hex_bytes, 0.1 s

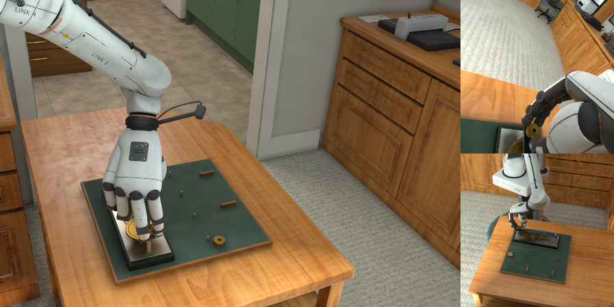R -119 685 805, 0 100 0, -1 0 -100, 14, tips 10 48 176, 42 77 178, 16 90 177, -14 59 88, -31 58 79. Base. Camera 792, 4 53 85, 100 -7 0

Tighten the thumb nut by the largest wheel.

800800800800800800FFF8167F38098068128067F77F37FB800800800800800800800800800
